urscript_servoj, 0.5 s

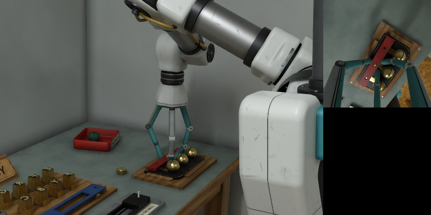R joints 124 -19 123 112 70 60 -88, 532 -402 29, 0 0 -100, -99 -14 0, 28, tips 0 -23 199, 15 10 198, -17 10 198. Torso joints 291. Base. Camera -209 690 534, 56 -79 -27, -81 -58 3
servoj([2.1710, -0.3250, 2.1412, 1.9616, 1.2202, 1.0534, -1.5435])
rq_move(214)
set_thumb([0.000, -0.023, 0.199])
set_index([0.015, 0.010, 0.198])
set_middle([-0.017, 0.010, 0.198])
set_torso([0.291])
set_base([0.000, 0.000, 0.0000])

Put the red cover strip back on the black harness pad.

servoj([2.1972, -0.3348, 2.1163, 1.9582, 1.1855, 1.0857, -1.5276])
rq_move(196)
set_thumb([0.000, -0.030, 0.199])
set_index([0.023, 0.014, 0.198])
set_middle([-0.024, 0.014, 0.198])
